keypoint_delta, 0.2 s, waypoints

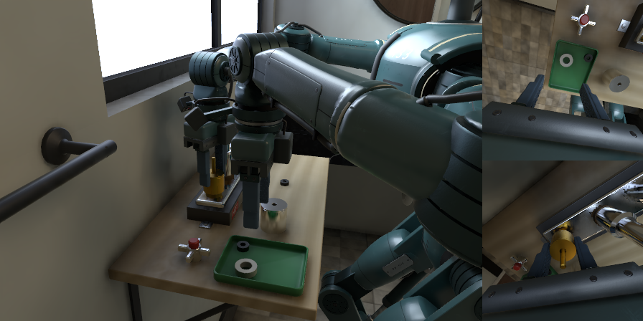R -53 306 653, 1 100 -1, 55 1 84, 41. L 26 263 457, 1 100 -1, 25 1 97, 64. Base. Camera 392, 0 38 92, 100 -1 0

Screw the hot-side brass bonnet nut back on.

R499500498491500527513499476 L499500500500499501501500500 B500500500
